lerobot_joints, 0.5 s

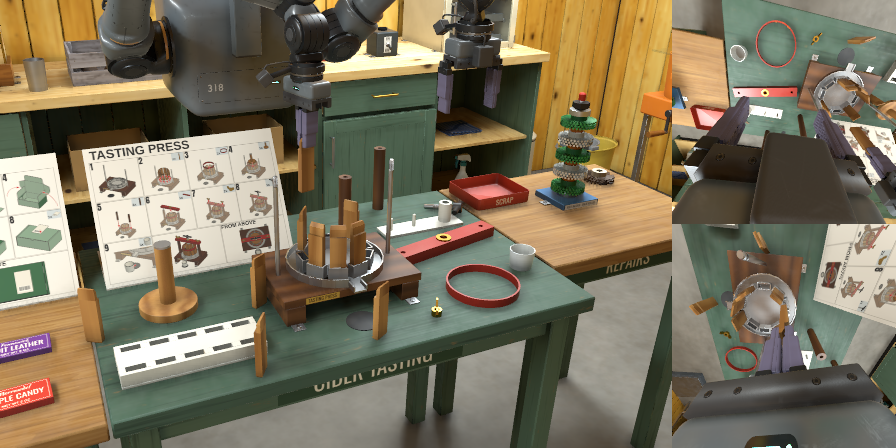R joints 130 5 -106 106 -67 35 87, 383 34 1095, 0 -1 -100, -97 -26 0, 6. L joints 145 32 -140 89 -78 44 131, 517 315 1175, 0 0 -100, 0 -100 0, 94. Torso joints 550. Base. Camera 1594 -434 1518, -83 36 -42, 40 92 1
{"right_j1.pos": 129.7, "right_j2.pos": 4.9, "right_j3.pos": -106.1, "right_j4.pos": 105.7, "right_j5.pos": -67.2, "right_j6.pos": 34.8, "right_j7.pos": 86.9, "right_grip.pos": 6, "left_j1.pos": 144.6, "left_j2.pos": 32.1, "left_j3.pos": -139.9, "left_j4.pos": 89.0, "left_j5.pos": -77.8, "left_j6.pos": 43.9, "left_j7.pos": 131.4, "left_grip.pos": 100, "t1.pos": 549.7, "forward.pos": 0.0, "left.pos": 0.0, "turn_left.pos": 0.0}

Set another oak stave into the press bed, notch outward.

{"right_j1.pos": 120.3, "right_j2.pos": 0.9, "right_j3.pos": -109.8, "right_j4.pos": 106.0, "right_j5.pos": -63.1, "right_j6.pos": 24.3, "right_j7.pos": 87.4, "right_grip.pos": 0, "left_j1.pos": 144.6, "left_j2.pos": 32.2, "left_j3.pos": -139.9, "left_j4.pos": 89.0, "left_j5.pos": -77.8, "left_j6.pos": 43.9, "left_j7.pos": 131.4, "left_grip.pos": 100, "t1.pos": 549.7, "forward.pos": 0.0, "left.pos": 0.0, "turn_left.pos": 0.0}
